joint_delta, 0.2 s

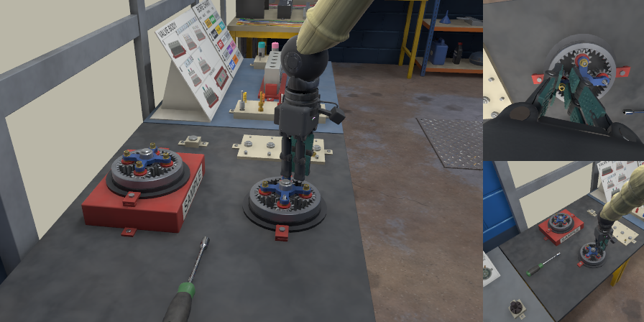R joints 152 -1 -9 120 10 -33 172, 632 -293 75, 1 0 -100, 15 99 0, 15. Torso joints 561. Base. Camera 456 475 509, 32 -82 -47, -93 -36 0

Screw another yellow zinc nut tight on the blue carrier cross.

R503524509499455503425509
